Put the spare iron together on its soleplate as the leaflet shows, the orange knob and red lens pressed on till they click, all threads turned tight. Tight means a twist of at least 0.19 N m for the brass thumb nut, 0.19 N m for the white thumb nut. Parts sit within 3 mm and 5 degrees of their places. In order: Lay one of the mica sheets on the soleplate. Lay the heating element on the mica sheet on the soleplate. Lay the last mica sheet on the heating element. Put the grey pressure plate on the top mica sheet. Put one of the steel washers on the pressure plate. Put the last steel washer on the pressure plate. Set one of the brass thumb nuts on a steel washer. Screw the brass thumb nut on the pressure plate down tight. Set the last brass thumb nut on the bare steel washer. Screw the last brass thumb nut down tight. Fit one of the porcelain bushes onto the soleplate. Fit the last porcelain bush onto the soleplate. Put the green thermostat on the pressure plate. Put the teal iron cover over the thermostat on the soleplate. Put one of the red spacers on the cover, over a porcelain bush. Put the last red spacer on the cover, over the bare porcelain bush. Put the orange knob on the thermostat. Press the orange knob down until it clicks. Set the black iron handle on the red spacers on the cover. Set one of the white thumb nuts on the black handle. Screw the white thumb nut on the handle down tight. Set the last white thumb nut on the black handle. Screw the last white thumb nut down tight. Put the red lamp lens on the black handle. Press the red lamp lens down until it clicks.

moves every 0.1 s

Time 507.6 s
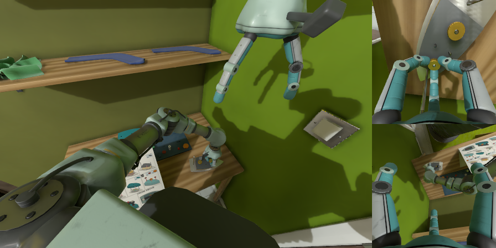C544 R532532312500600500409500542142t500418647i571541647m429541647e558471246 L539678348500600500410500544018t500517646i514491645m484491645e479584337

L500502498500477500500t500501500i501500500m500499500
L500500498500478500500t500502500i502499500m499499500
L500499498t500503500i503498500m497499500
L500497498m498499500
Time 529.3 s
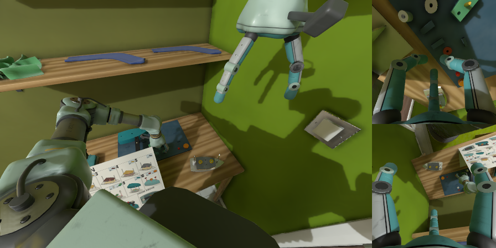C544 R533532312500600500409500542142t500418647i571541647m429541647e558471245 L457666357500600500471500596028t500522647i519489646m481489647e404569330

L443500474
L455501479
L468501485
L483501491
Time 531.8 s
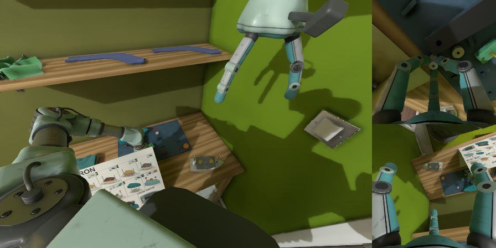C544 R533532312500600500409500542142t500418647i571541647m429541647e558471246 L437676350500600500471500596014t500514647i514492647m487492648e392572321

Lt500495497i493504496m508505495
Lt500493496i491505495m510506494
hold
hold
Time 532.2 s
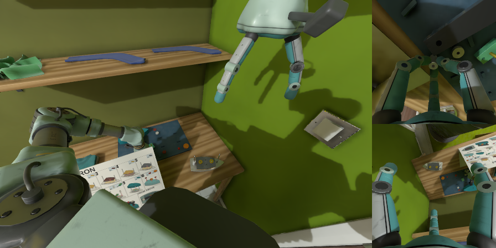C544 R533532312500600500409500542142t500418647i571541647m429541647e558471246 L437677349500600500471500596013t500514647i513492647m488493647e392572321

L501499499
L501495499
L500490499
L500485499
L500481499
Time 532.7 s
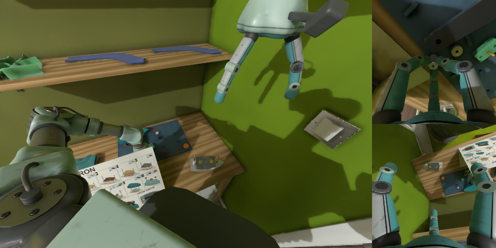C544 R533532312500600500409500542142t500418647i571541647m429541647e558471246 L437674349500600500471500596013t500514647i513492647m488493647e391570320

L501479499
L501479499
L501483499
L501490498
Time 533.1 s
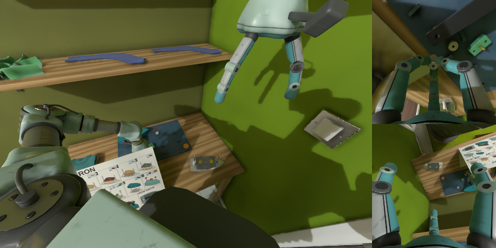C544 R533532312500600500409500542142t500418647i571541647m429541647e559471246 L437667350500600500471500596013t500514647i513492647m488493647e389567319

hold
hold
hold
L500489499
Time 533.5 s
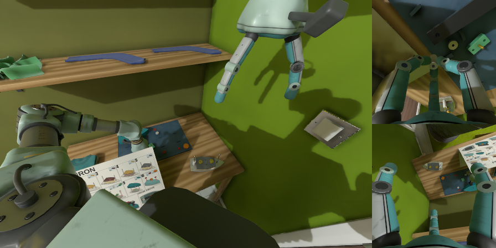C544 R533532312500600500409500542142t500418647i571541647m429541647e559471246 L437666349500600500471500596013t500514647i513492647m488493647e388567318

L501475500m508504496
L508460502e496483498
L519454506
L538464514
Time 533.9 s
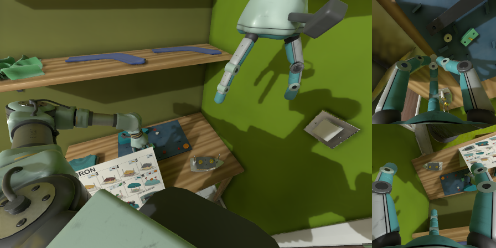C544 R533532312500600500409500542142t500418647i571541647m429541647e559471246 L440653351500600500471500596013t500514647i513492647m488493647e387563318

L555481522
L568495527499499501500
L573499528499497501500
L574500523500490500500e566500541
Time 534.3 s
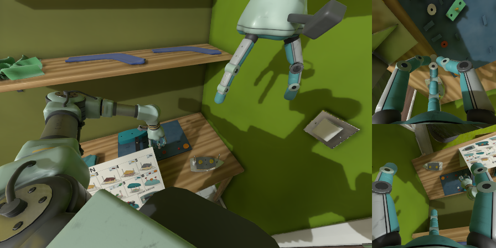C544 R533532312500600500409500542142t500418647i571541647m429541647e558471246 L463650360499600499469501595013t500514647i513492647m488493647e403563331

L575499516501481500500
L572499505501469500500
L568498497501459500500
L562499491501453500500
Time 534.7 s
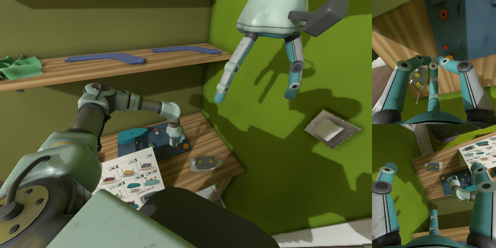C544 R533532312500600500409500542142t500418647i571541647m429541647e558471245 L487649363500600500436500577013t500514647i513492647m488493647e425562341

L557499488501451500500
L554499486500451499500
L553499486500451499500
L553499486500450499500
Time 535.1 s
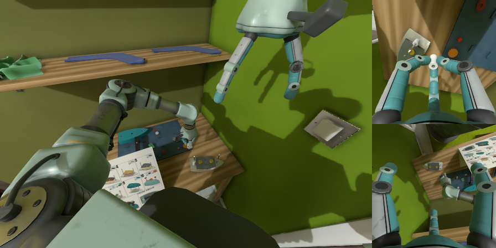C544 R532532312500600500409500542142t500418647i571541647m429541647e558471245 L506649359500600500404500529013t500514647i513492647m488493647e442560345

L553499486500450500500
L553499485500450500500
L553499486500451500500e556489497
L553499486500451500500
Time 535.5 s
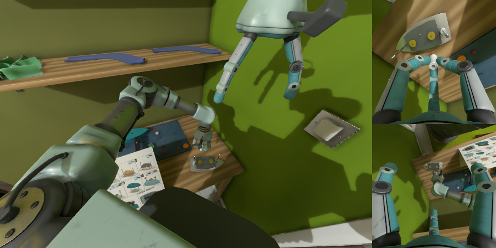C544 R532532312500600500409500542142t500418647i571541647m429541647e558471245 L525648354500600500404500471013t500514647i513492647m488493647e460558346

L553499486501451500500
L551499486501451500500
L549498486501454500500
L540499489500462499500
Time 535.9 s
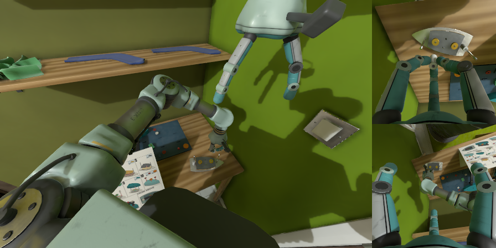C544 R532532312500600500409500542142t500418647i571541647m429541647e557471245 L542648350499600500436500424013t500514647i513492647m488493647e479555342

L530499491500472499500
L516500495500484499500
hold
L501501499500498500500
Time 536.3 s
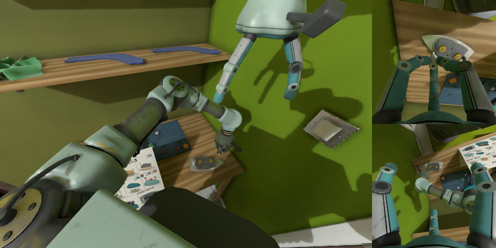C544 R532532312500600500409500542142t500418647i571541647m429541647e557471246 L548648348500600500452500413013t500514647i513492647m488493647e487555339

L499501499
hold
hold
L500505499i491505495
L501509499
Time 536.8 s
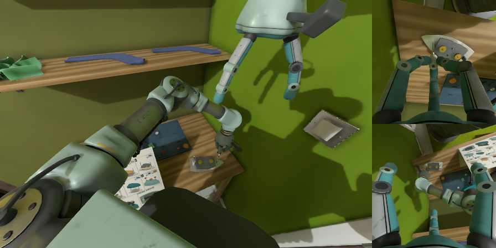C544 R532532312500600500409500542142t500418647i571541647m429541647e557471245 L548648349500600500452500412013t500514647i513493646m488493647e487555339

L501511499
L501510499
L500507499
L500506499
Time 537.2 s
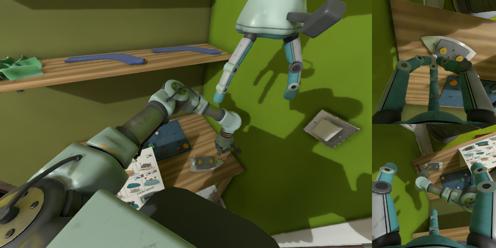C544 R532532312500600500409500542142t500418647i571541647m429541647e557471245 L548652349500600500452500412013t500514647i513493646m488493647e488558339

L499504499
hold
hold
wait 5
L499507499
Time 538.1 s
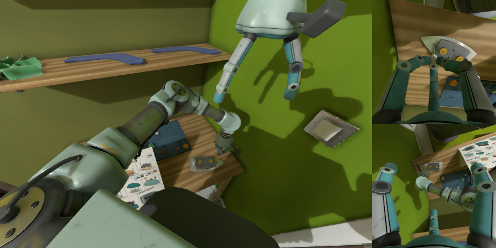C544 R532532312500600500409500542142t500418647i571541647m429541647e557471245 L548652349500600500452500412013t500514647i513493646m488493647e488559339

L499514499
L499523498
L500528498
L500533499
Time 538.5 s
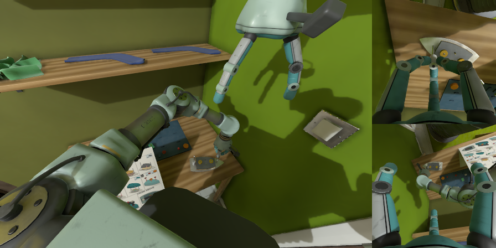C544 R532532312500600500409500542142t500418647i571541647m429541647e557471245 L548659349500600500452500412013t500514647i513493646m488493647e489564338

L500535499t500495498i493504496m507504497
L499536499t500496498i494503497m505503498
L499535499m505503497e509526491
L499530498
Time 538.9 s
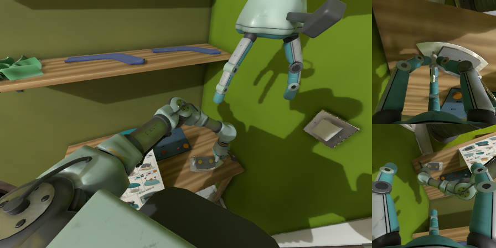C544 R532532312500600500409500542142t500418647i571541647m429541647e557471245 L548671349500600500452500412013t500514647i513492646m488493647e491574335

L500523499m506503497
L500514499
hold
hold
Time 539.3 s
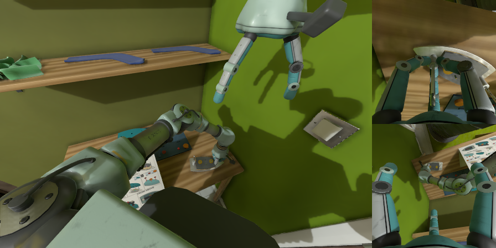C544 R532532312500600500409500542142t500418647i571541647m429541647e557471245 L548677349500600500452500412013t500514646i513492646m488493647e492578333

hold
Lt500497499i495503498m504502498
Lt500499499i498501499m502501499
Lt500501500i501500500m499500500
Lt500502500i502499500m498499500
Lt500503500i503498500m497498500
Lt500504500i504498500m496498500
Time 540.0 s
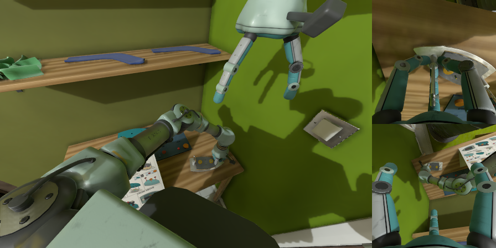C544 R532532312500600500409500542142t500418647i571541647m429541647e557471246 L548677349500600500452500412018t500516647i515491646m486492647e492578334

Lt500504500i502499500m496498500
hold
L499499499m499499500
L499494499
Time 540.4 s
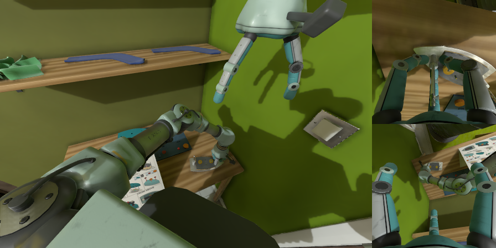C544 R532532312500600500409500542142t500418647i571541647m429541647e557471245 L548677349500600500452500412025t500520647i517490646m482490647e492578334

L499485499
L500473499
L500462499
L499456499
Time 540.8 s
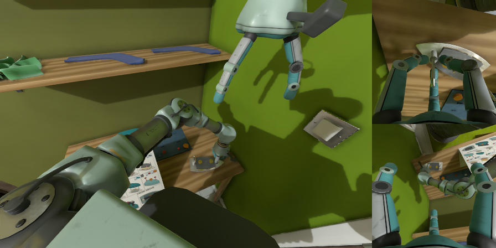C544 R532532312500600500409500542142t500418647i571541647m429541647e557471245 L548669349500600500452500412025t500520647i517490646m482490647e491572336

L499456498
L499463498
L500473499
L500485499
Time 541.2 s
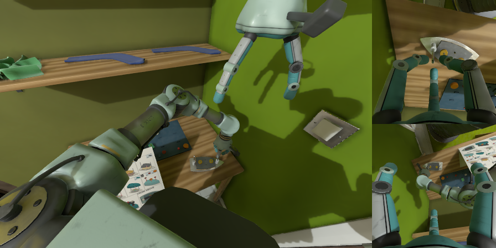C544 R532532312500600500409500542142t500418647i571541647m429541647e557471246 L548655349500600500452500412025t500520647i517490646m482490647e488561339

hold
hold
hold
L499490499t500496500i497502500m504502499e501488500
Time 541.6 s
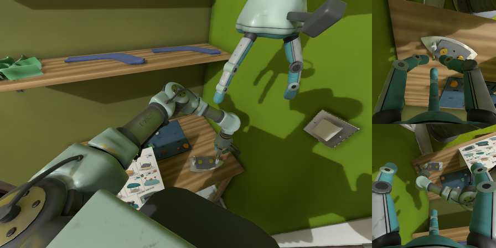C544 R532532312500600500409500542142t500418647i571541647m429541647e557471245 L548654349500600500452500412024t500520647i517490646m482490647e488560339

L498477499t500492497i490505496m511506495e499481502
L493462501500499500500t500497500i498501500m503502500e491468504
L483458503500497500500t500492497i490506495m510506495
L464471509500493500500t500484491i481511487m519511487
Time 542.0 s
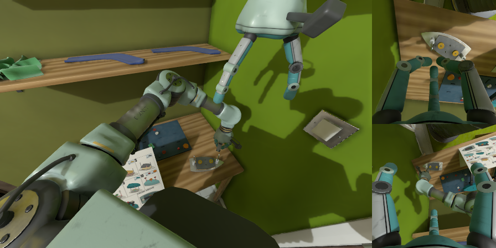C544 R532532312500600500409500542142t500418647i571541647m429541647e557471245 L545642350500600500453500412005t500511644i508495643m492495643e485551340

L446491513500490500500t500502501i503499502m497498502
L433508517500488501500m492495505
L429514518500488501500e438505512
L428516519500488500500e434511509
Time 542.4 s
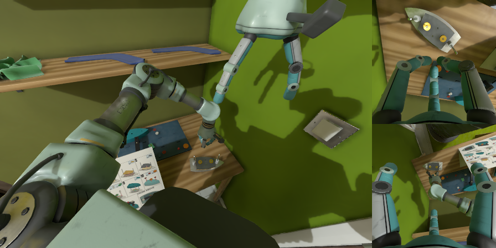C544 R532532312500600500409500542142t500418647i571541647m429541647e558471245 L523643356500600500466500406014t500515646i513493646m487493646e467547345

L429516518500488500500e434512505
Re500501503 L430515518500487500500e436513501
L431515517500487501500e437516497
L430515518500487501500
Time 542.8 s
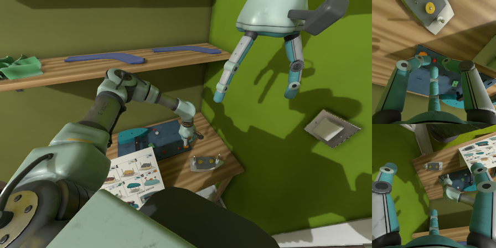C544 R532532312500600500409500542142t500418647i571541647m429541647e558471245 L499648362500600500481500402016t500516646i514493647m486492647e444552346

L430516518500488500500
L430516518500488500500
L430515518500488500500
L430515518500488501500
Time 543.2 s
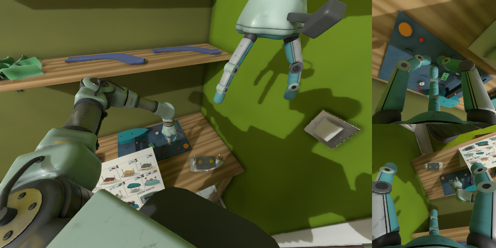C544 R532532312500600500409500542142t500418647i571541647m429541647e558471245 L474653369500600500495500400016t500516646i514493647m486492647e424557341

L430515518500488500500
L431515518500487500500
L432516518501487500500
L438519516501489501500
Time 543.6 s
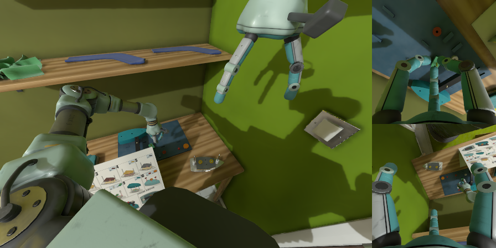C544 R533532312500600500409500542142t500418647i571541647m429541647e558471245 L450659376500600500511500401016t500516646i514493647m486492647e410560335

L447523513501491501500
L466525508500494500500
L484525503500497500500e505513502
L497517500e508507504
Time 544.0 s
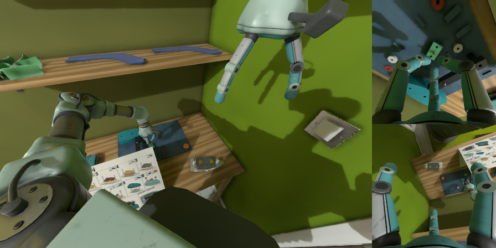C544 R533532312500600500409500542142t500418647i571541647m429541647e559471245 L439667379500600500517499402016t500516646i514493647m486492647e407565333

L501509499
hold
hold
hold
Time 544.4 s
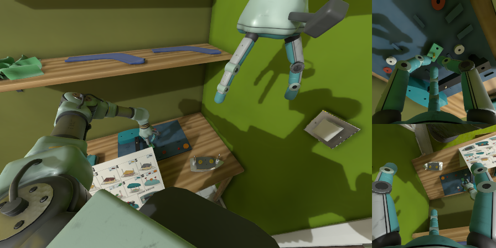C544 R533532312500600500409500542142t500418647i571541647m429541647e558471245 L439668379500600500517500401016t500516646i514493647m486492647e407566333

L501507498
L502514498500501501500
L502520498
L502520498
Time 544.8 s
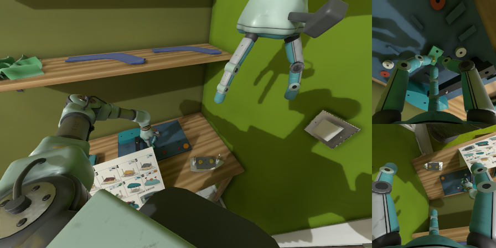C544 R533532312500600500409500542142t500418647i571541647m429541647e558471245 L439673379499600499516500401016t500516646i514493647m486492647e410568334

L500517498
L500513498
L500508499
hold
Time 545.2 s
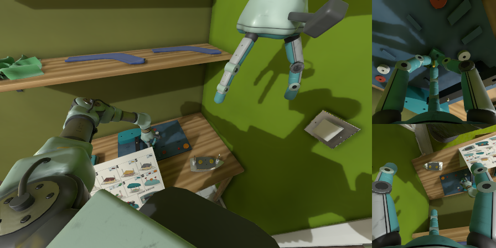C544 R533532312500600500409500542142t500418647i571541647m429541647e558471245 L439677379499600500516500401016t500516646i514493647m486492647e411572334

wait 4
L501499498
hold
hold
hold
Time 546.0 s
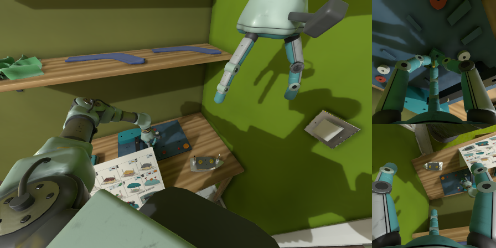C544 R533532312500600500409500542142t500418647i571541647m429541647e558471245 L439677378499600500516500401016t500516646i514493647m486492647e411572334

Lt500496500i496502500m504502500
hold
Lt500495500i495502500m505503500
Lt500495500i495502500m505503500
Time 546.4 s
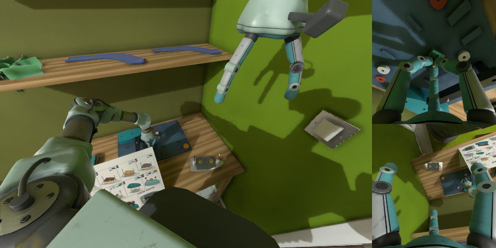C544 R533532312500600500409500542142t500418647i571541647m429541647e558471245 L439677378499600500516500401006t500511646i510495647m490494647e411572334

Lt500496500i495502500m505503500
Lt500495500i497502499m501501499
Lt500498498i495503497m505503497
Lt500493496i489506493m511506493
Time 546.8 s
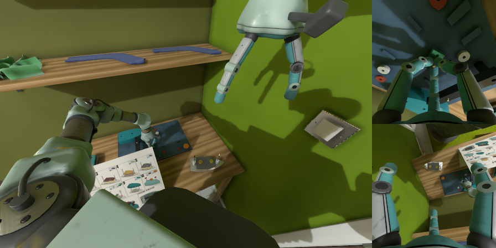C544 R533532312500600500409500542142t500418647i571541647m429541647e558471245 L439677378499600500516500401003t500509647i508496647m491495647e411572334

Lt500489493i484509489m517510489
Lt500488493i484509489m517510488
Lm517509489
L501499499
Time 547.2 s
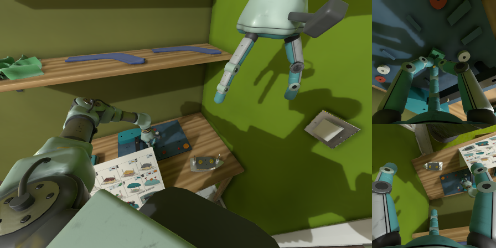C544 R533532312500600500409500542142t500418647i571541647m429541647e558471245 L439677378499600500516500401000t500508646i507496646m493496646e411572334

L501497499
L501492499
L500487498
L500482498
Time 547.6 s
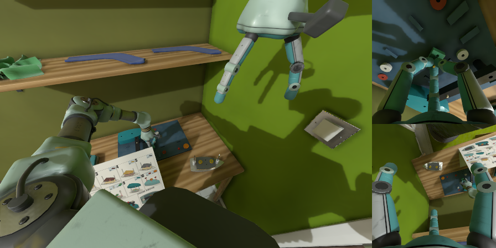C544 R533532312500600500409500542142t500418647i571541647m429541647e558471245 L439674378499600500516500401000t500508646i507496646m493496646e410570334

L500479498
L501478499
L500480499
L501487499
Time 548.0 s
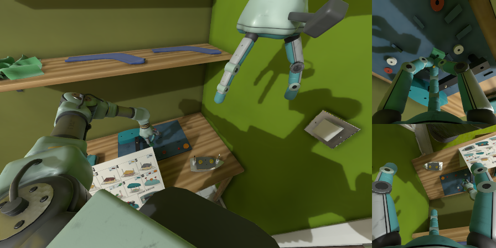C544 R533532312500600500409500542142t500418647i571541647m429541647e558471245 L439667379499600500516500401000t500508646i507496646m493496646e408566333

hold
hold
hold
L509496495500502500500
L519493492500504500500
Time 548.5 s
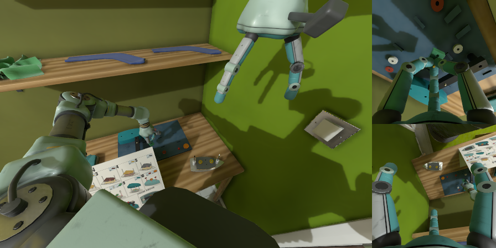C544 R533532312500600500409500542142t500418647i571541647m429541647e558471245 L440666378499600500516500401000t500508646i507496646m493496646e407565333

L535487486501507500500e510489507
L547483482501509500500e514490509
L557479479501511500500e519492511
L562478478500512500500
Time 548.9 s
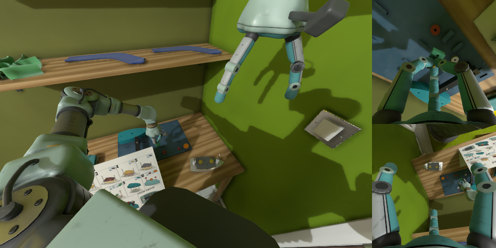C544 R533532312500600500409500542142t500418647i571541647m429541647e558471245 L454661373499600501506501400000t500508646i507496646m493496646e411562335

L564477477500513500500
L564477476500513500500
L564477476500513500500
L564477476500513500500
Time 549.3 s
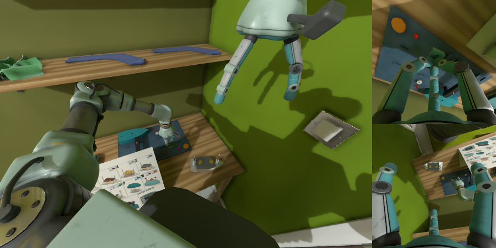C544 R533532312500600500409500542142t500418647i571541647m429541647e558471245 L476653366499600501491501400000t500508646i507496646m493496646e421559340

L564477476500513500500
L564477476501513500500i484507490
L564477476501512500500
L564477476501513500500
